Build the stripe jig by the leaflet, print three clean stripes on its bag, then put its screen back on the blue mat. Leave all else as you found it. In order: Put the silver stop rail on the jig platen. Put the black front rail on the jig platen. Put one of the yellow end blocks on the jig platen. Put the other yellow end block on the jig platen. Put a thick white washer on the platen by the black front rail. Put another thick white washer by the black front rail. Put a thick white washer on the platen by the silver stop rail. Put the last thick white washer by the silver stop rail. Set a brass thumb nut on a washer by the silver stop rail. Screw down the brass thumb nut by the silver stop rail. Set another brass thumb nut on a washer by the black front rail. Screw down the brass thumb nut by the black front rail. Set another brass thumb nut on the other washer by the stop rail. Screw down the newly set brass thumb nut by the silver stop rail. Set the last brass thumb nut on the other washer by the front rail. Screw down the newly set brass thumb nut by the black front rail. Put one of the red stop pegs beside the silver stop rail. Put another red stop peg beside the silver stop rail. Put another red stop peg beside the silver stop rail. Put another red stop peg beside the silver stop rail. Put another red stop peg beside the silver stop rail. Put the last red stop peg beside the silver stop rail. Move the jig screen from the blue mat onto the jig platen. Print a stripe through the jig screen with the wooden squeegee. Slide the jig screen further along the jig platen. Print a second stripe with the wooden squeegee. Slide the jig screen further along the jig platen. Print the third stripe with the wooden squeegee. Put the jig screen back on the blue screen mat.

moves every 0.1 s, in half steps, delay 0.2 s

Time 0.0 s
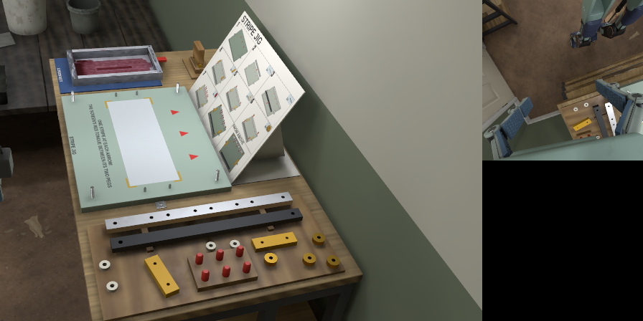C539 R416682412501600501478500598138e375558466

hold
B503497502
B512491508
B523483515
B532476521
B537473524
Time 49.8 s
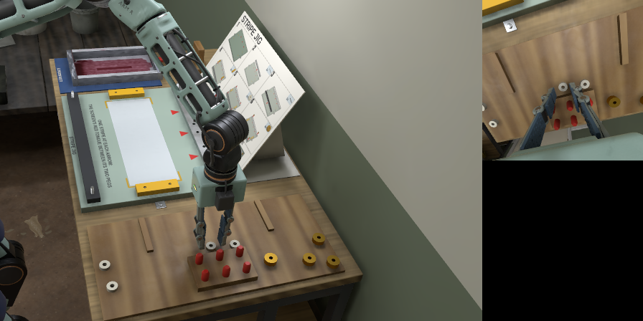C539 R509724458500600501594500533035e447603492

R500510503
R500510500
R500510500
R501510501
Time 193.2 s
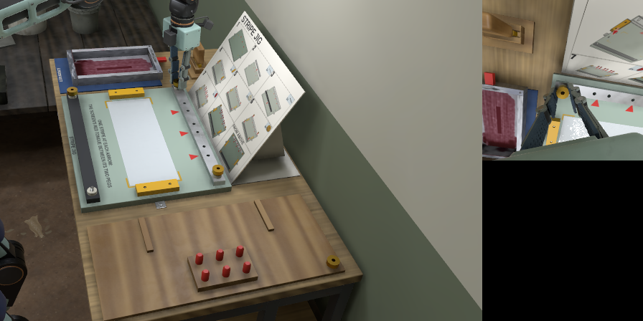C539 R477719607498600501570502428026e429623538

hold
hold
R498500504500526500500
R498500504500556500500
R498500504501586499500
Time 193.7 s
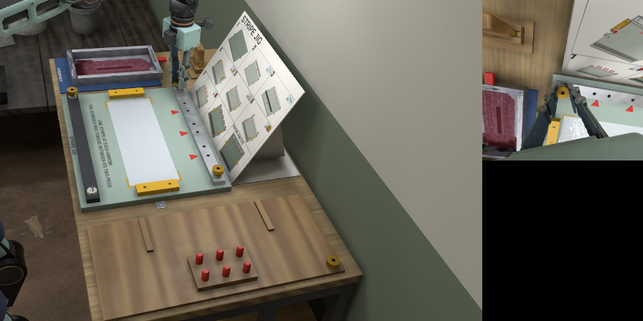C539 R477719607498600501568502427025e429623538

R498500504501606499500
R498500504501616499500
R498500504501618499500
R498500504501616499500
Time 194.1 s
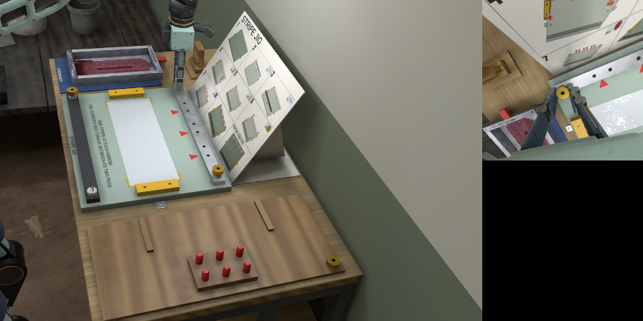C539 R477719607499600501507501400025e427622539

R498500504503616497500
R498500504503616497500
R498500504503614497500
R500500506502618496500
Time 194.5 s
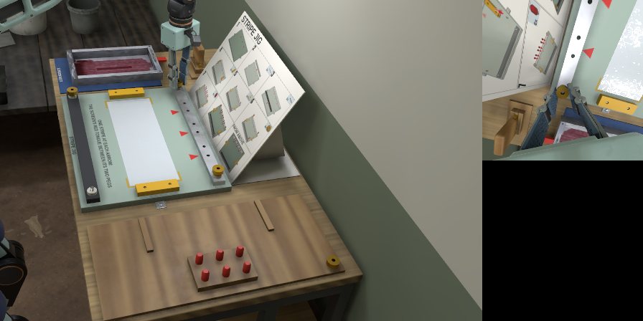C539 R476720606501600501429501430025e425620541

R500500506502616496500
R500500506502616496500e476504519
R501500504502616496500
R501500504502616496500
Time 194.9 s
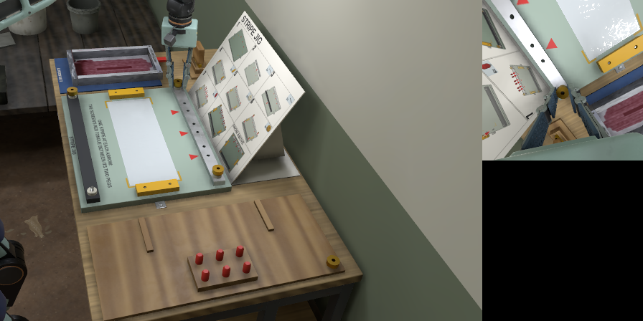C539 R476720606501600500400501509025e422621544

R501500504502616496500
R501500504499616496500
R503500503499614496500
R503500503499618496500
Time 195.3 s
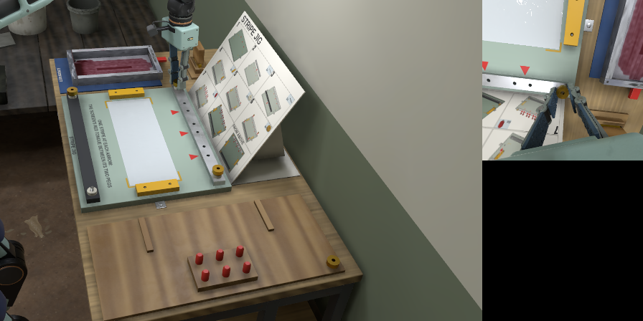C539 R476720607500600499442501582025e419623546

R501500501499616496500
R501500501499616496500
R501500501500612497500
R501500501499596499500
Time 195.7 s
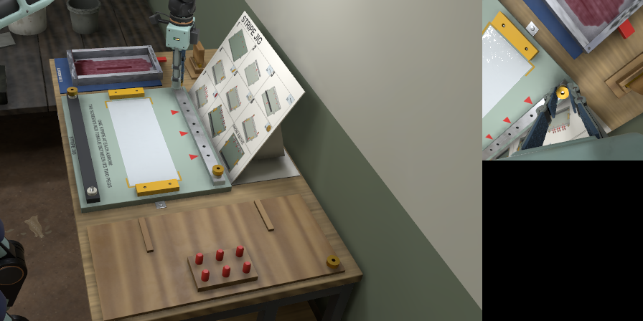C539 R476720607499600498526502597025e418626547

R501500501499580499500
R500500500499570499500
R500500500499568499500
R500500500499570499500
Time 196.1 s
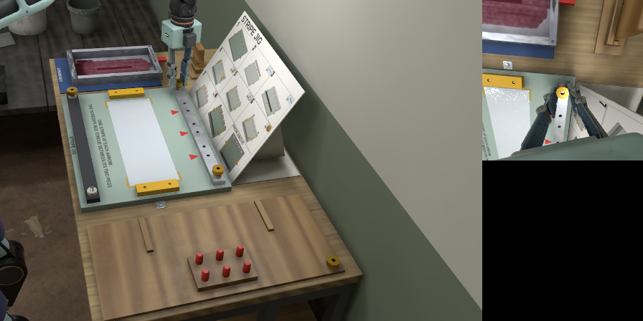C539 R476720607498600499581502558025e418628548

R500500500500570497500
R500500500500570497500
R500500500499570499500
R500500500499570499500
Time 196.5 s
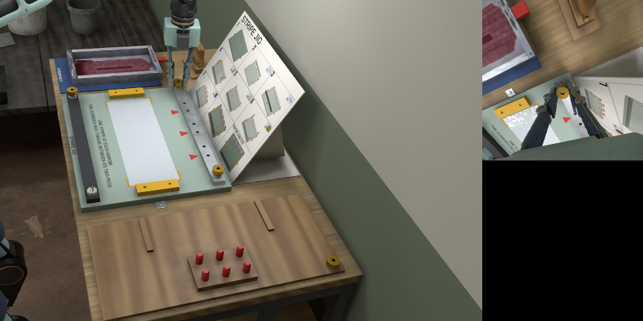C539 R476720607498600500599502510025e417628548

R500500500500568497500
R500500500500568497500
R500500500499564499500e485504508
R499500501499546499500
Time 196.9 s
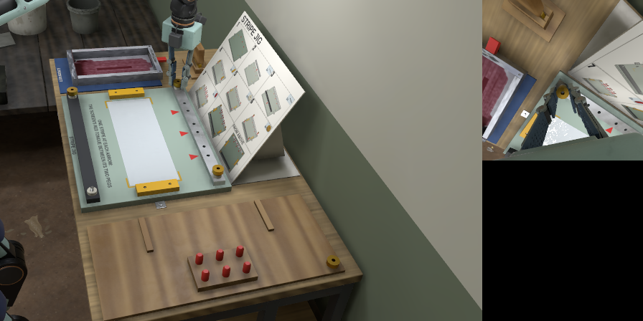C539 R476720607498600501591503459025e416627549

R499500501499524499500
R500500500500498500500
hold
hold
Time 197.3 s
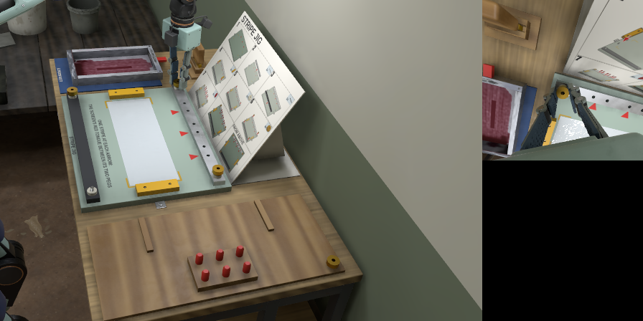C539 R476720607498600501577502437025e414628550

hold
hold
R500500500500498500513
hold
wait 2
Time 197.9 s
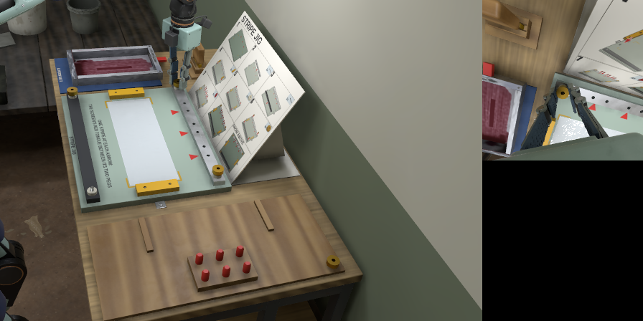C539 R476720607498600501578502438025e414628550

hold
R500490500
R500476500
R502462496500498500500
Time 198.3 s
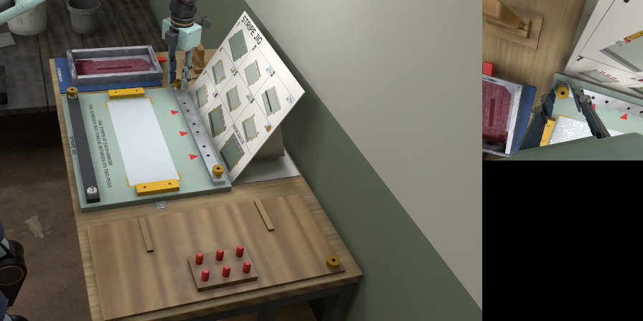C539 R476720607498600501579502439039e414628550

R505452488500496500503
R512460468500488497500
R520480444500480494500
R530494417499470493500
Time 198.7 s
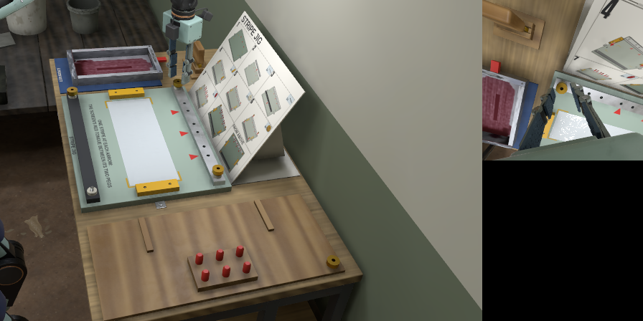C539 R477712606498600501580502440039e413622550

R540498395498462491500
R543498383496458490500
R545500379495456488500
R543500381493456490500
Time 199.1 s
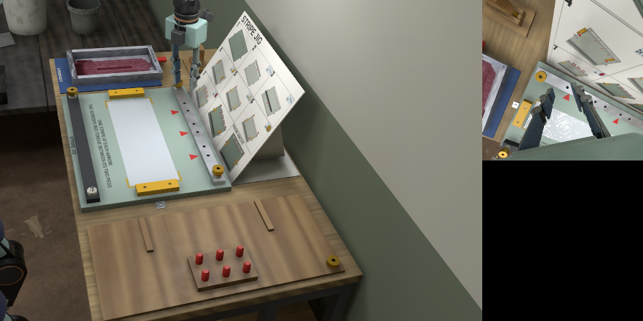C539 R483710590504600502591497458042e411608547

R545500379493458490500e516456461
R545498379493458490500
R543498381492456488500
R545498379491456490500
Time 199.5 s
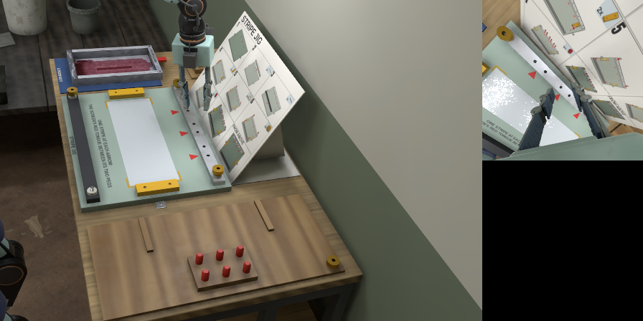C539 R493710563512599501599488489042e414596538

R545500379491456490500
R546500384491458490500
R545500382488458489500
R545500382488458489500
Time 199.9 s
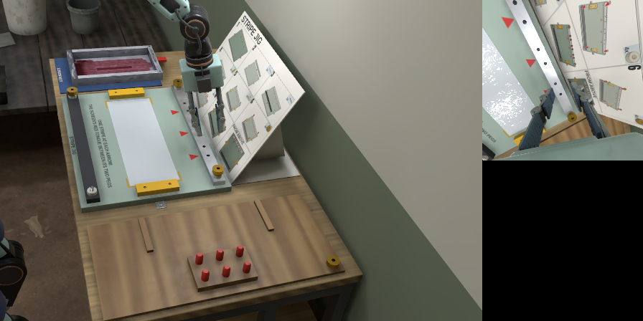C539 R503710537520598501595480522042e420588525

R546500381488458489500
R552500384488458489500
R561498389485458489500
R572498398484458488500
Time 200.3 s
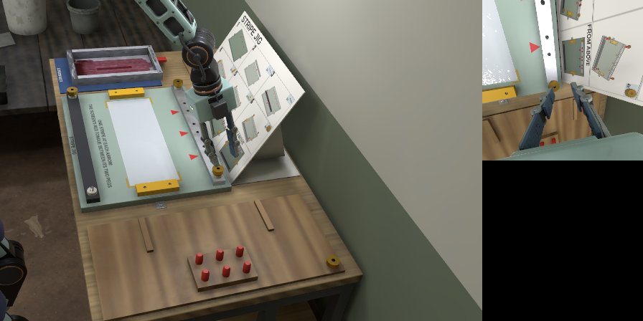C539 R513710511528596500582476552042e429584509

R582500405484458488500
R590500414484460488500
R597500419482460489500
R603500421482460489500
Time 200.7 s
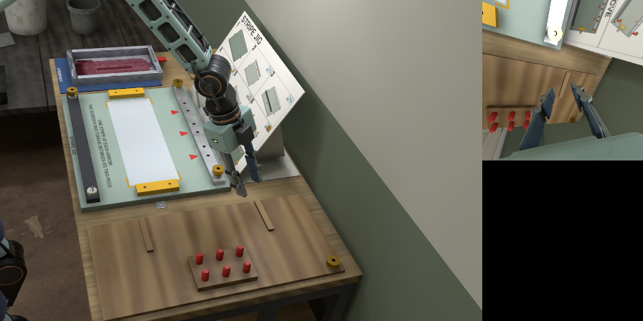C539 R527710490536593500561477575042e438586491

R605500425482462489500
R605500425481462488500
R599500430481464488500
R587506435484468488500
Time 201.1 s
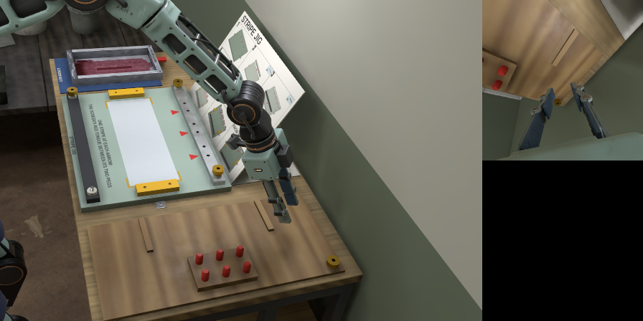C539 R551709470544590499531486594042e447599476

R574516447485474489500
R550532466489482491500
R532546482493490495500
R516544494497496497500
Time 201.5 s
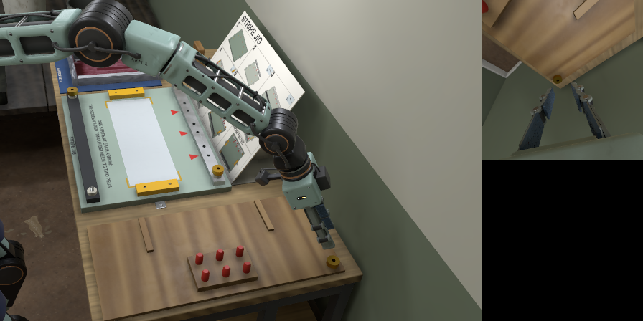C539 R570711456550586500506497600042e454617464

R506536500
R501518501
hold
hold
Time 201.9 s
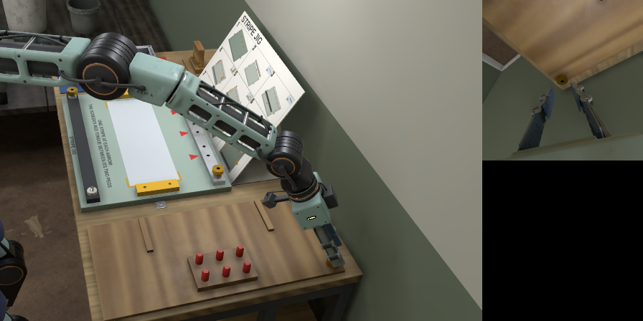C539 R574720453553585500501500600042e456629462

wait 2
R499502501
R500506503
R501510504500498500500
R501510501
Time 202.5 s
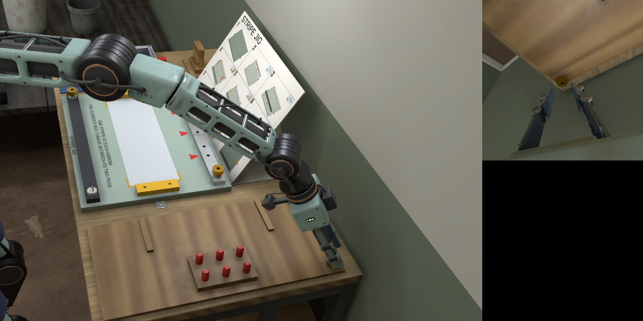C539 R574720453553585499501500600042e456629462

R500510500
R500508500
R500510500
R500510500
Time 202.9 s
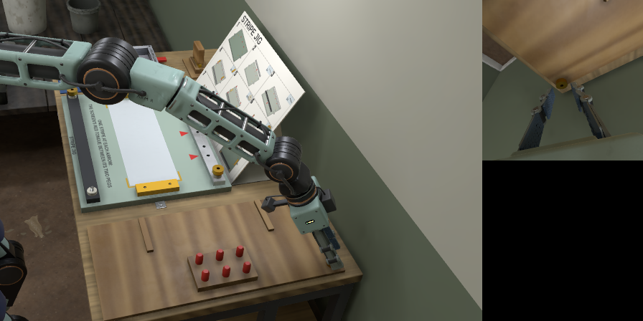C539 R575722453553585500500500600042e456631462

R500510500
R500508500
R500510500
R500510500
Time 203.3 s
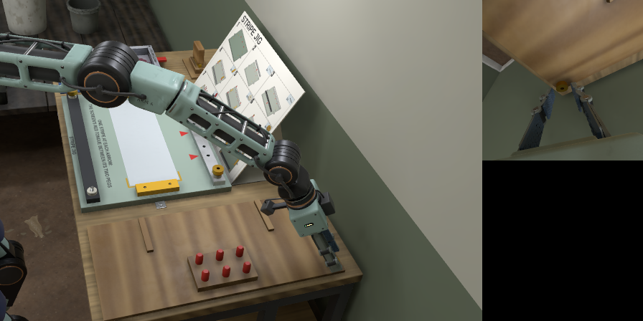C539 R575725454553585500500500600042e456633462

R500508500
R500506500
R500504500
hold
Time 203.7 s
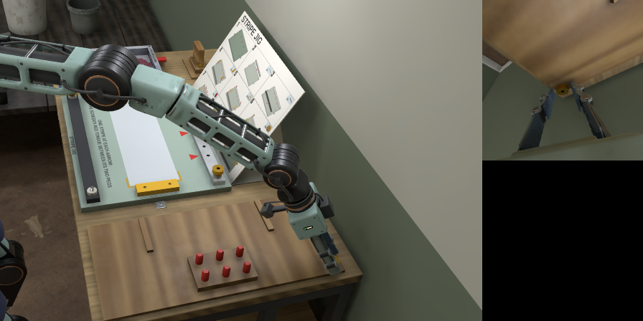C539 R575727454553585500500500600042e456635462

R500502500500500500460
R500502500500500500460
R500502500500500500460
hold
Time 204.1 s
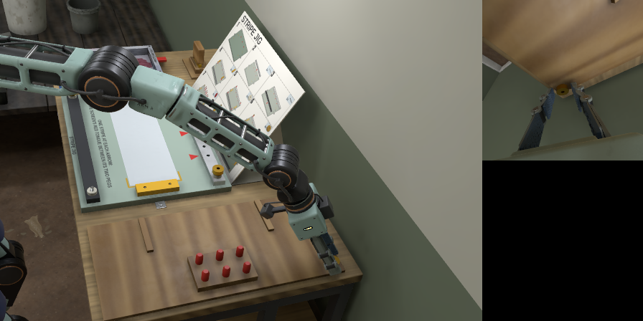C539 R575727454553585500500500600040e456635462

hold
hold
hold
hold
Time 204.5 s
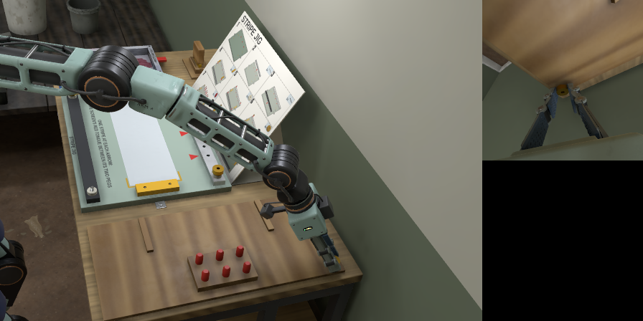C539 R575727454553585500500500600026e456635462

R500488500
R499470499
R496442501500498500500
R487426504500492500500
R466434507500480500500
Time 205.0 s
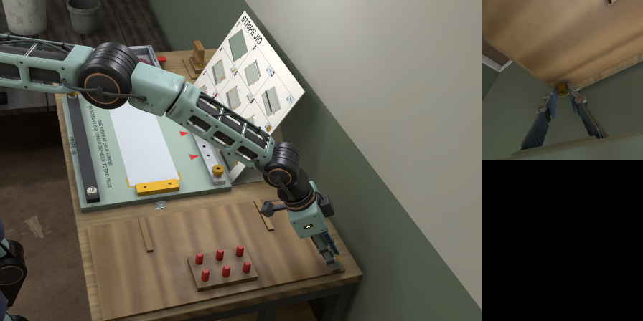C539 R574724454553585500500500600026e456632462

R443452514501466501500
R414474524501450501500
R392490529501436501500
R379498533501428501500
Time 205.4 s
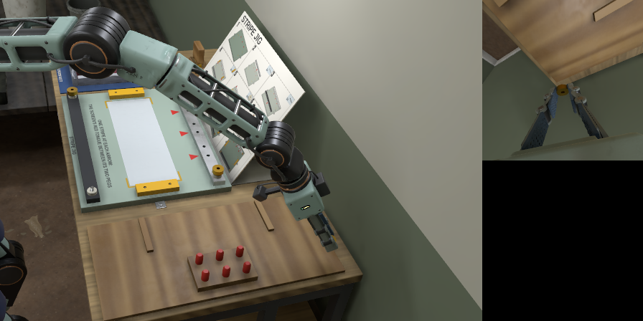C539 R567711455553585507487500599026e452614457

R376496536501426501500
R372498537501424501500
R374498533501426501500
R375500531501426501500
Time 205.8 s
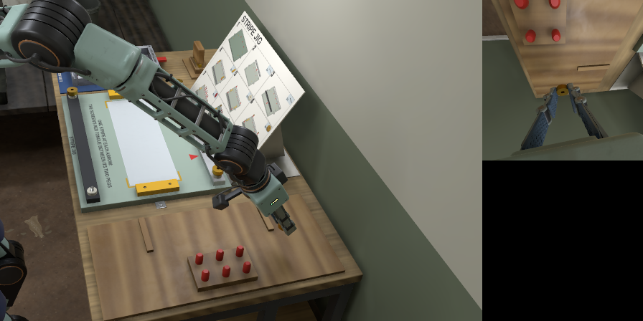C539 R546710461545585528446501584026e439602435

R374500533501424501500
R372500531501426501500
R371502530501426501500
R372502531501426501500
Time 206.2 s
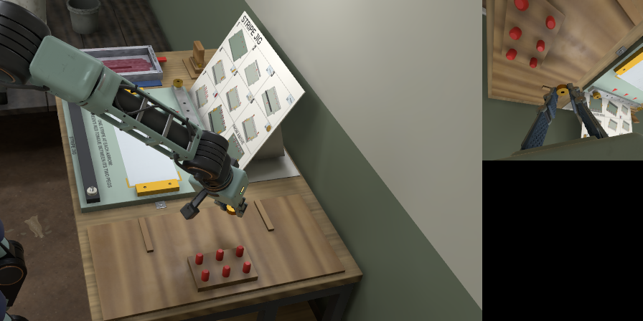C539 R518709468524585547410501544026e429600422

R374500530501426501500
R371500530500424503500
R375500529499428501500
R377500530501428501500
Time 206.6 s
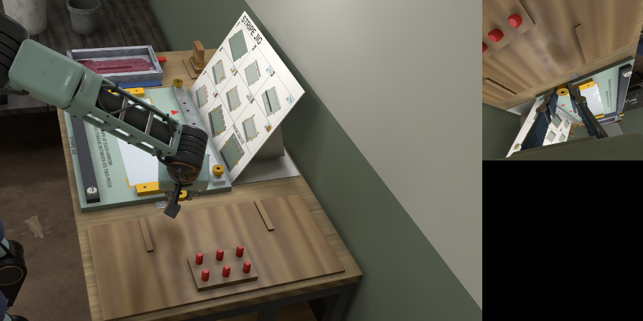C539 R486709476492585552402502483026e424599417

R375500529501426501500
R388500525501434501500
R405502523501444501500
R428510516501458501500
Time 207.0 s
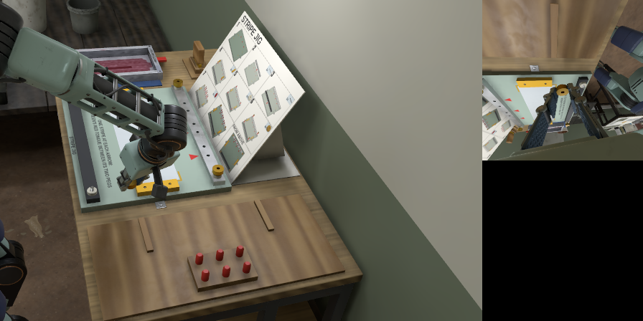C539 R459709482466585541425502434026e423595419

R456518510500472500500
R476522506500486500500
R491520502
R497512500
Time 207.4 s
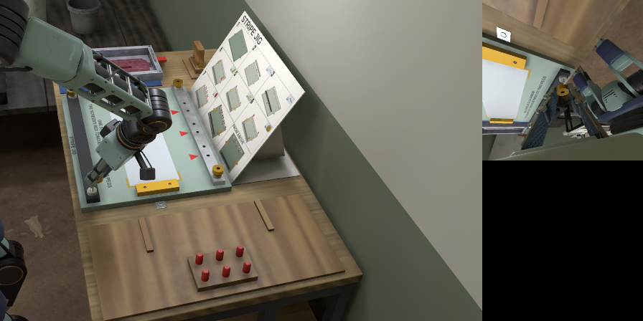C539 R443712485455585528450502413026e425594422

R500504500500500500500
hold
hold
hold
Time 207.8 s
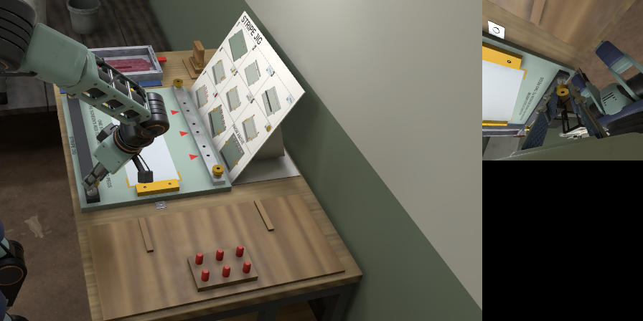C539 R441714486454585527452502412026e426595423

R500502500499500501500
R499504501497498503500
R497506503
R499506501499498501500
R499506499
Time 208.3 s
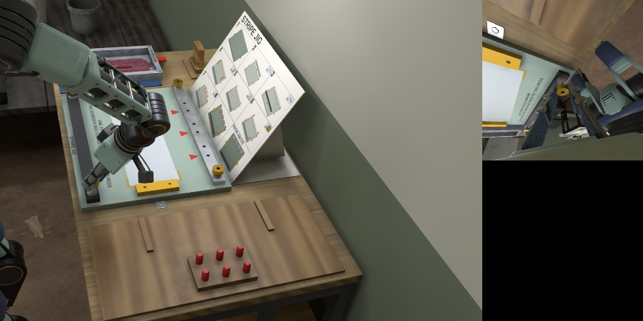C539 R441715486453585526452501412026e427596423

R500506500
R500506500
R500506500
hold
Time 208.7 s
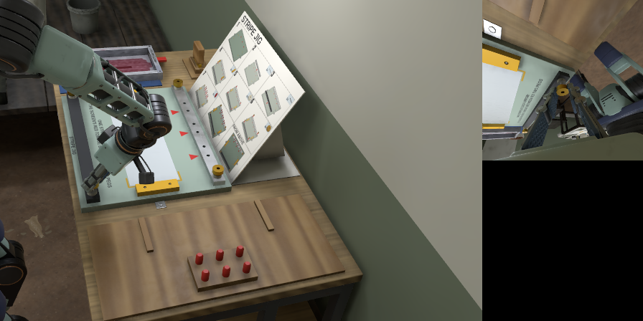C539 R441716486453584525453500412026e428597424

R500506500
R500510500
R500500500
hold
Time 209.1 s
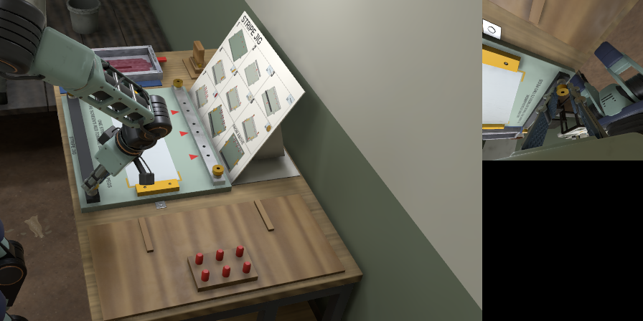C539 R441717486452584525453500412026e429597424

hold
hold
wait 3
R499494499
R499492499
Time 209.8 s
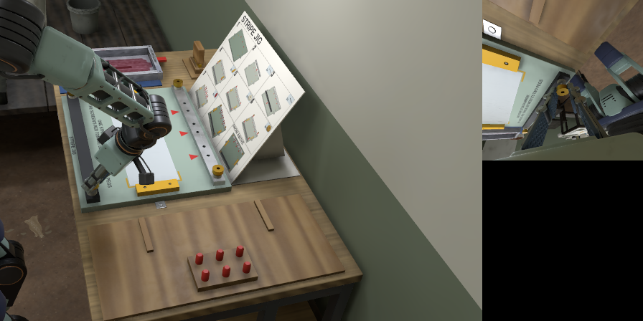C539 R441717486453584525453500412026e429597424

R499494499
hold
R499502501
R499504501
